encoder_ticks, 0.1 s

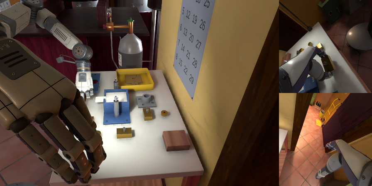R joints 97 13 -57 78 55 -106 52, 624 -34 398, 0 0 -100, 100 0 0, 96, tips 15 -12 123, 21 106 124, 4 106 125, -13 107 122, -28 104 102. L joints 68 114 -96 122 115 -48 -71, 265 441 44, -6 11 -99, -47 87 13, 55, tips 15 -13 124, 24 -83 126, 6 -83 125, -10 -40 58, -21 -40 52. Torso joints 636. Base. Camera 785 -161 598, -30 77 -56, 92 38 3
3153,2194,1400,2939,2673,843,2636,96,15,-12,123,21,106,124,4,106,125,-13,107,122,-28,104,102,2821,3346,950,3440,3352,1503,1243,55,15,-13,124,24,-83,126,6,-83,125,-10,-40,58,-21,-40,52,636,0,0,2048

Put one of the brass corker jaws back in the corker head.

3151,2194,1400,2940,2672,844,2637,96,15,-12,123,21,106,124,4,106,125,-13,107,122,-28,104,102,2857,3364,1028,3439,3376,1402,1279,41,18,-51,113,22,-64,123,6,-63,119,-10,-40,58,-21,-41,51,638,0,0,2048
